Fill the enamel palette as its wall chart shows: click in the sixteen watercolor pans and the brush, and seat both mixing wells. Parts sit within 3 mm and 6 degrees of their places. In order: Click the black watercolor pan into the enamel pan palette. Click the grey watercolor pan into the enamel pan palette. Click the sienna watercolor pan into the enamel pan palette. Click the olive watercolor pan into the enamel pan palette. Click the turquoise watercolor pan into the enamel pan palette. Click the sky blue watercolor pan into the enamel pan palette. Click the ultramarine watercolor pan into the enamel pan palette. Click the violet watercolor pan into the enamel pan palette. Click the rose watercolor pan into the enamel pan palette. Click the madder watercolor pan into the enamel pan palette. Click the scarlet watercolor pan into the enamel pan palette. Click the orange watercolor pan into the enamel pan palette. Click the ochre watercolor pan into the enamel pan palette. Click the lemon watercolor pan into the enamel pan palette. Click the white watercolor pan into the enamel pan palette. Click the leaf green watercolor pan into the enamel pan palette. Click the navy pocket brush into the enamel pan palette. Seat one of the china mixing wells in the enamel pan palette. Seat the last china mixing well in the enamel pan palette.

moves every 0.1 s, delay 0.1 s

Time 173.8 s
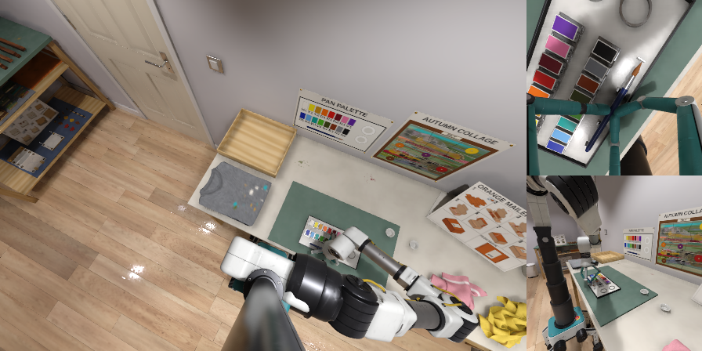C569 R576806264500600500458500409004t500487666i505503667m495504667e635691213

R499504499t500504498i497498497m503498497
R499503499t500501500i504501499m496501499
Rt500498501i508504500m492504500
R499498500i509504501m491504501
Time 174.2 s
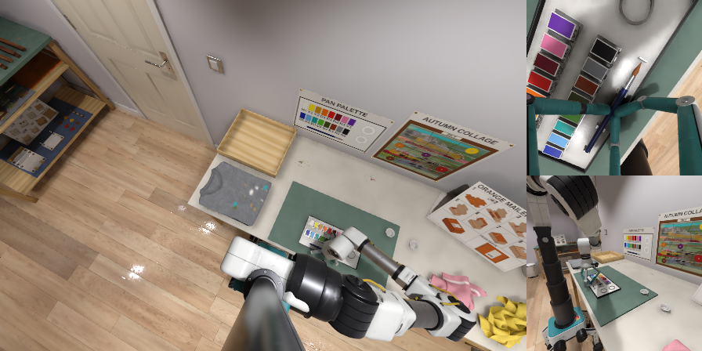C569 R576808264500600500458500409005t500487666i505504667m495504666e634692213

R498492499t500498501i507503501m493503502
R499487500m498501501
R500488501i500500501
R500493503t500503500i498499500m502499500
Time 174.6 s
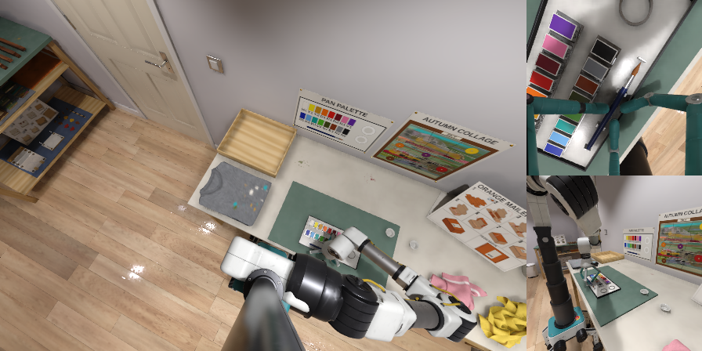C569 R576805263500600500458500409020t500485668i515508667m486508668e635690213

R500498503t500505500i496498500m504497500
R500500502t500505500i495497500m504497500
R499501501t500505500m504497500
R499502500t500505500i496498500m505498500
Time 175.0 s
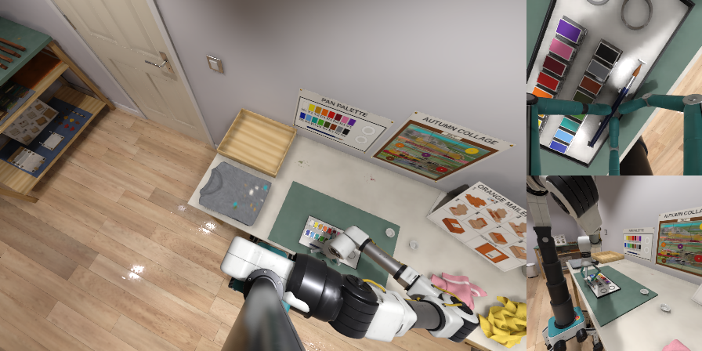C569 R576805264500600500458500409011t500489668i511506668m489506668e635690213

R498505499t500505500i495497500m505498500
R498508499t500505500m505498500
R498509499i496497500m504497500
R499510499t500502498i498499499m502499499
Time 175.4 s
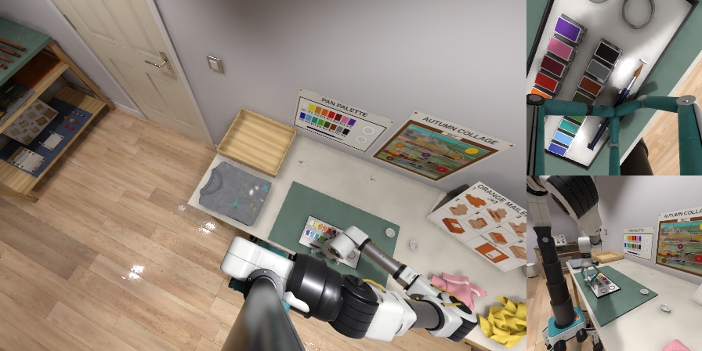C569 R576806265500600500458500409000t500495668i506503667m495504667e635691213

R499511499t500504497i495498498m504497498
hold
hold
hold
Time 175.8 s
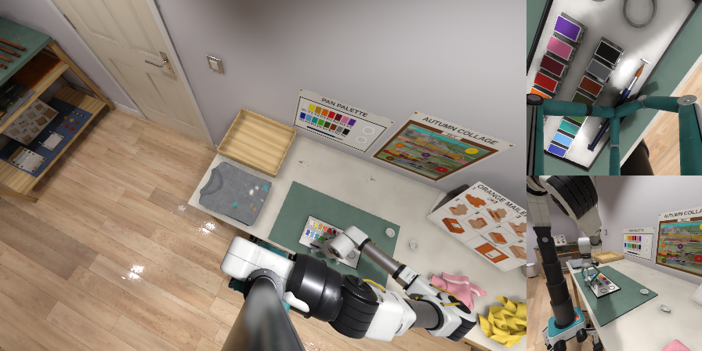C569 R577807265500600500458500409000t500495666i506503664m495504664e635692214

R500500498
R500492498
R499487498t500497500i501501501m498500501
R499482499t500485501i511507501m488506501
R498475499t500480501i518511501m482510501
